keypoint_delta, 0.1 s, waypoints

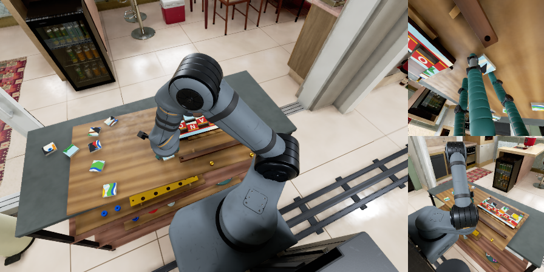R -170 730 427, -18 92 36, 40 40 -82, 64. Base. Camera 767, 0 82 57, 100 0 0

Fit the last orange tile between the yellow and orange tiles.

R499499500505503494498497507 B500500500
